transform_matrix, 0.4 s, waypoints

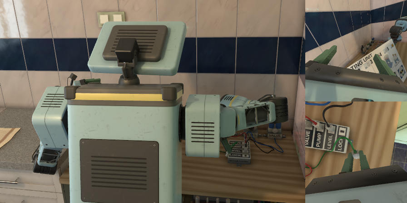R 417 -338 96, -4 -42 -91, -93 -32 19, 19. L 506 252 346, 56 -83 -7, -77 -49 -40, 110. Base. Camera -1038 -292 956, 90 18 -39, 17 -98 -6
right matrix: 0.367 -0.930 -0.037 0.417 -0.849 -0.318 -0.423 -0.338 0.381 0.186 -0.905 0.096; gripper: 0.019
left matrix: -0.296 -0.775 0.558 0.506 -0.278 -0.489 -0.827 0.252 0.914 -0.400 -0.070 0.346; gripper: 0.110
base: 0.000 0.000 0.000

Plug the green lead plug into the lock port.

right matrix: 0.168 -0.986 -0.006 0.452 -0.719 -0.119 -0.685 -0.377 0.674 0.119 -0.729 0.091; gripper: 0.000
left matrix: -0.297 -0.775 0.558 0.506 -0.277 -0.489 -0.827 0.252 0.914 -0.400 -0.070 0.346
